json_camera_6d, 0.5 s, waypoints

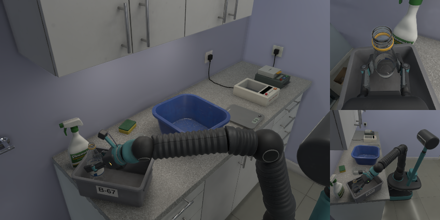R -261 191 941, -83 29 48, 29 -51 81, 49. Camera 760, 0 -85 -53
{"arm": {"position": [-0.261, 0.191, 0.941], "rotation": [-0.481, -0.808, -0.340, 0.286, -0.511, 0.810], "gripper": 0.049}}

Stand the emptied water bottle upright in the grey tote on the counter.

{"arm": {"position": [-0.261, 0.191, 0.941], "rotation": [-0.481, -0.808, -0.340, 0.286, -0.511, 0.810], "gripper": 0.076}}
